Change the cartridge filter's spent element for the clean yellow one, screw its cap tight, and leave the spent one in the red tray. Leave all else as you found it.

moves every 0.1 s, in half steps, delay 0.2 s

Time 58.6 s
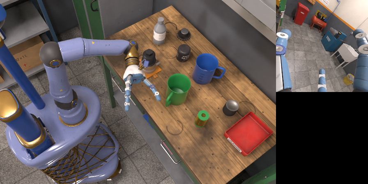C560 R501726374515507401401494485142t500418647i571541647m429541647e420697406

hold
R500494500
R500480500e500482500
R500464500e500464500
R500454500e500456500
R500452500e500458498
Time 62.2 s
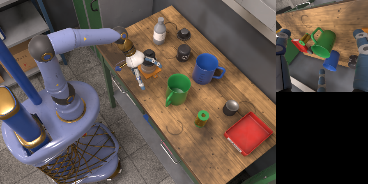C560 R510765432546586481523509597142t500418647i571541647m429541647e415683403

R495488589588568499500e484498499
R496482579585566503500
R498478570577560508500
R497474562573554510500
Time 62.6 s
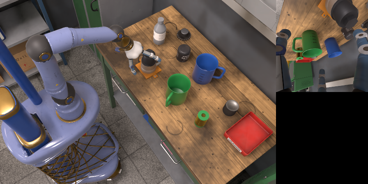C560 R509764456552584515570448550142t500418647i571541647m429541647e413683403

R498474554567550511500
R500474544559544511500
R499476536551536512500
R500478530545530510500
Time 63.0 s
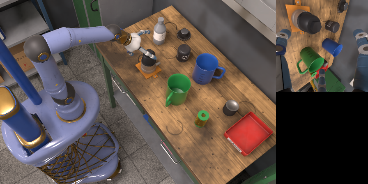C560 R509758469557575534582444488142t500418647i571541647m429541647e411683403

R500482522537524509500
R499488516527518506500
R501492510516512505500
R500494506
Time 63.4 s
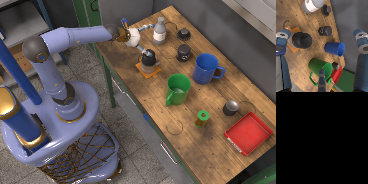C560 R509754475560567544579459455142t500418647i571541647m429541647e410683402

R500498502502500500500
R500500500502500500500
hold
hold
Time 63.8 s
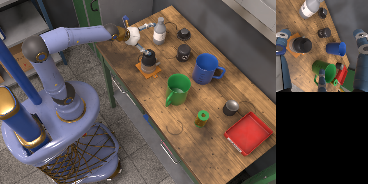C560 R509753476560566545578462450142t500418647i571541647m429541647e410683402

B500498502
B499490509
B498479520
B497469530
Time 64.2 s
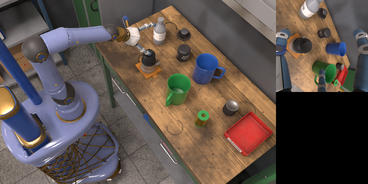C560 R509753476560566545578462450142t500418647i571541647m429541647e410683402

B496461537
B496456542
B497455544
B497457541
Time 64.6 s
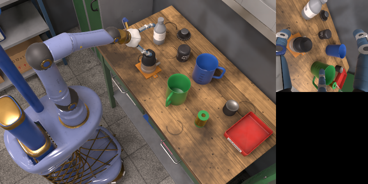C560 R508753474556566551583462458142t500418647i571541647m429541647e419683389

B497463535
B497472527
B498483516
hold
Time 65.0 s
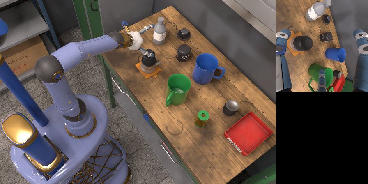C560 R509753472550566557587463467142t500418647i571541647m429541647e426683379

hold
hold
hold
R502502500500506504500t500502500i499499500m501499500
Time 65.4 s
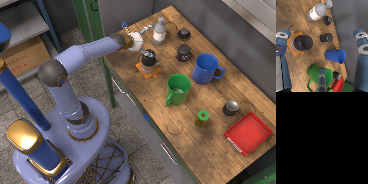C560 R508753471548566558587462469142t500418647i571541647m429541647e429683376

R502506504501516508500t500507500i494496500m506496500
R504510506501524514500t500512500i490494500m510494500
R504512506501530518500t500511500i490495500m510495500
R504514506499534518500t500509500i491495500m509495500
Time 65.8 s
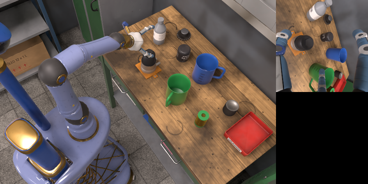C560 R509754472550567554586466462138t500423647i567538647m433538647e429683379

R504514506499534518500t500506500i491495500m509495500
R505512508502534520500t500505500i491495500m509495500
R505514508502534520500t500505500i491495500m509495500
R507514507501534518500t500506500i491495500m509495500
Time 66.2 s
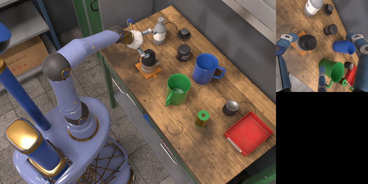C560 R510757473552574542579478442111t500435647i555532647m445532647e433683384

R507514507501534518500t500507500i491495500m509495500
R506514505500534520500t500508500i497498500m504498500
R504514506500534520500t500508500i496498500m504498500
R505514508501534518500t500508500
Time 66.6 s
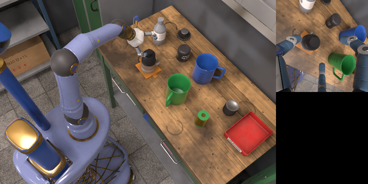C560 R511760474550580532566488426093t500441647i545526647m455526647e438684388

R505514508501532518500i487493498m512492498
R506516505500532520500t500498500i499499500m501499500
R506514505500534520500t500501500i500499500m500499500
R507514507501534518500i505503500m495503500
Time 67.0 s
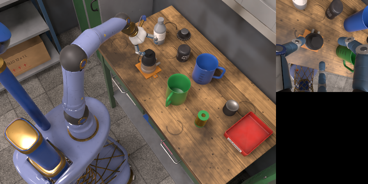C560 R512764475543588519544498410074t500451647i537522646m463522646e447686396

R507514507501534518500m497502500
R506514505501532518500i502501500
R506516505502532520500
R506516505502534520500
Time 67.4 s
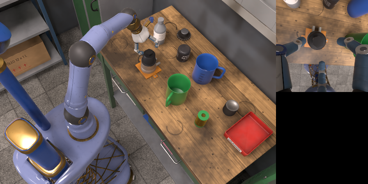C560 R513767476535593510522502403079t500451647i541524646m459523646e451688401

R507514507500534520500
R506514505499532518500
R506516505501532518500
R506516505502534520500
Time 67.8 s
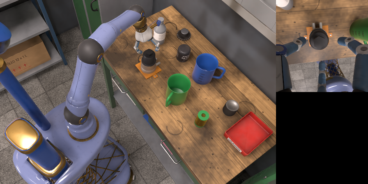C560 R514770477521598503494504400080t500452647i542524647m458524647e459693408

R508516505502534520500
R508518505501530518500
R506522504501526514500
R502532502501518510500
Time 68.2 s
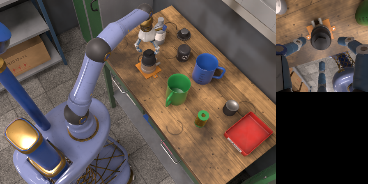C560 R515774478507600500469503405080t500452647i542524647m458524647e466698412

R502542502501512508500
R502550500
R500552500
R498544500
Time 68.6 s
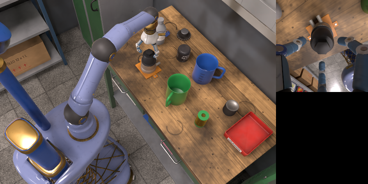C560 R516780479500600500458500409080t500452647i542524647m458524647e468700414

R500532500
R500516500
hold
hold
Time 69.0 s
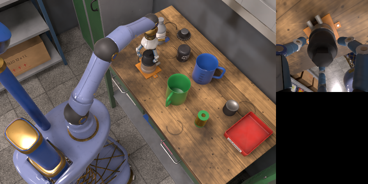C560 R516790479500600500457500410080t500452647i542524647m458524647e470702416

Rt500503500i497499500m502499500
Rt500508500i493496500m507496500
Rt500512500i490494500m510494500
Rt500505499i494497499m506497499
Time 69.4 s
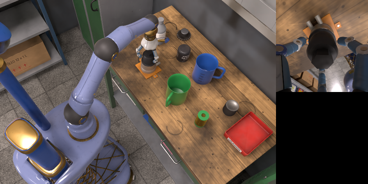C560 R515790479500600500457500410078t500453647i541523647m459524647e470702416

Rt500514496i481489494m519489494
Rt500527490i465480484m535480484
Rt500536485i456475475m544475475
Rt500534485
hold
